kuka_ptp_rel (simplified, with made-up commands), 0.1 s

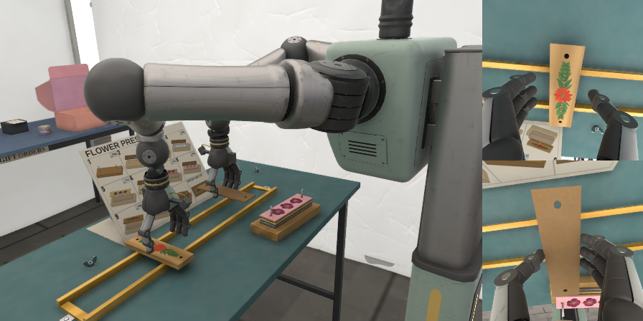R joints 101 -3 -117 78 -68 16 -102, 538 42 92, 0 -4 -100, 6 -100 4, 54, tips 0 -37 145, 23 34 147, 0 34 146, -23 34 146. L joints 103 59 -121 110 -68 1 56, 472 333 74, 0 -3 -100, -11 99 -3, 83, tips 0 51 145, 23 -50 147, 0 -50 147, -23 -50 146. Torso joints 758. Base. Camera -225 821 554, 62 -71 -32, -76 -65 -3

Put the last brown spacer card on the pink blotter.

R: PTP_REL {A1 0.50, A2 2.17, A3 1.38, A4 3.38, A5 -0.71, A6 -0.70, A7 7.35}
R: GRIP(38.6)
L: GRIP(83.6)
